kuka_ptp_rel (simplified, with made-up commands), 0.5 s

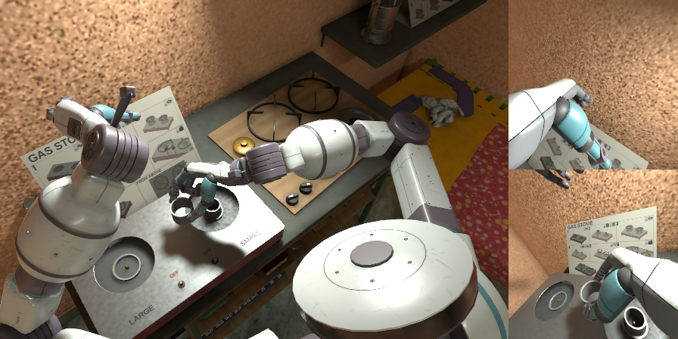R joints 117 34 -73 127 -120 56 -82, 587 180 164, -21 69 -69, 96 29 0, 33, tips 21 22 153, 21 94 155, 9 56 79. L joints 112 51 -32 124 42 -107 109, 738 280 412, 70 -37 -61, -55 -83 -11, 119, tips 21 13 152, 30 -130 154, 6 -130 154. Torso joints 291. Camera 64 254 1013, 52 -27 -81, -44 -90 2

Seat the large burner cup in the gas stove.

R: PTP_REL {A1 0.59, A2 -13.62, A3 -2.88, A4 -9.47, A5 1.36, A6 -3.62, A7 -5.54}
R: GRIP(17.7)
L: PTP_REL {A1 0.10, A2 -0.05, A3 -0.02, A4 -0.02, A5 0.00, A6 -0.06, A7 -0.02}
